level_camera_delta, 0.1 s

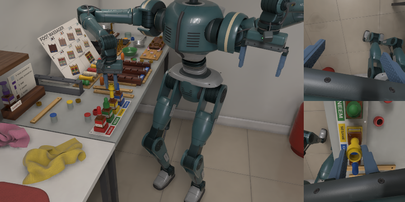R -181 604 1083, 0 100 0, -100 0 5, 29. L 357 380 811, 0 100 0, -82 0 57, 110. Base. Camera 753, 0 53 85, 100 -1 0

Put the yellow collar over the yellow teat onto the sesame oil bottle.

R499502500500500500496 L500500500 B500500500
